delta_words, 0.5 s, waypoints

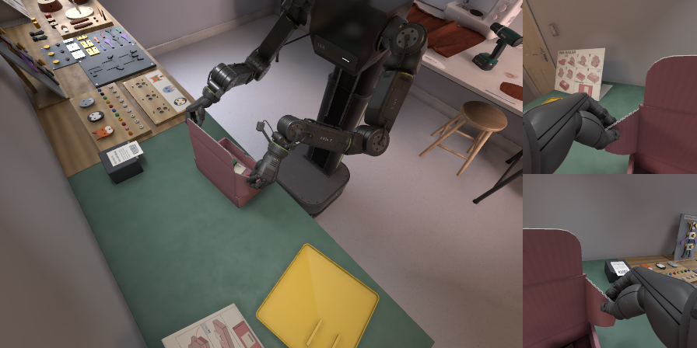R -206 659 633, -3 83 -56, -100 -4 -1, 0, tips 13 35 104, 17 47 106, 3 45 104, -10 42 102, -23 41 92. L -12 659 423, -56 83 1, 8 4 100, 0, tips 13 -32 104, 21 -42 106, 4 -44 104, -10 -43 102, -23 -40 92. Base. Camera 1629, 3 83 56, 100 -4 0

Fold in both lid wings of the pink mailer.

R right 53 down 21 near 2 tipnear 10 cw 10 tipleft 11t501519492i499486494m500496498r500497499l500501500 L right 1 down 20 away 54 tipnear 10 ccw 11 tipleft 11t502480492i495514493m500501500r501502499l499499500 B500500500
